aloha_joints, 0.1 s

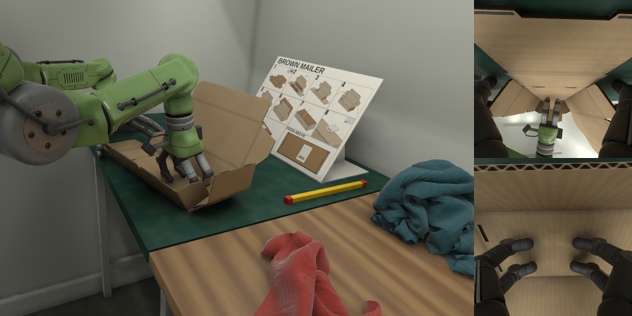R joints -20 -5 33 73 141 113 71, 491 -57 4, 14 1 -99, -3 100 1, 48, tips 19 -32 131, 18 32 131, -18 31 131, -18 -31 131. L joints 23 6 21 60 95 -132 -148, 482 176 22, 2 -76 -65, 100 2 0, 126, tips 18 87 137, 18 -85 139, -18 -94 134, -18 97 132. Torso joints 745. Base. Camera 77 -632 371, 65 66 -38, 73 -67 9
[0.399, 0.111, 0.372, 1.053, 1.663, -2.310, -2.575, 1.00, 0.018, 0.087, 0.137, 0.018, -0.085, 0.139, -0.018, -0.094, 0.134, -0.018, 0.097, 0.132, -0.350, -0.094, 0.575, 1.275, 2.453, 1.980, 1.238, 0.38, 0.019, -0.032, 0.131, 0.018, 0.032, 0.131, -0.018, 0.031, 0.131, -0.018, -0.031, 0.131, 0.745, 0.000, 0.000, 0.000]

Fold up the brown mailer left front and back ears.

[0.433, 0.185, 0.309, 0.926, 1.788, -2.315, -2.641, 1.00, 0.018, 0.094, 0.133, 0.018, -0.094, 0.133, -0.018, -0.094, 0.133, -0.018, 0.094, 0.134, -0.354, -0.094, 0.551, 1.268, 2.463, 1.939, 1.266, 0.54, 0.019, -0.036, 0.134, 0.018, 0.047, 0.137, -0.018, 0.031, 0.131, -0.018, -0.031, 0.131, 0.744, 0.000, 0.000, 0.000]
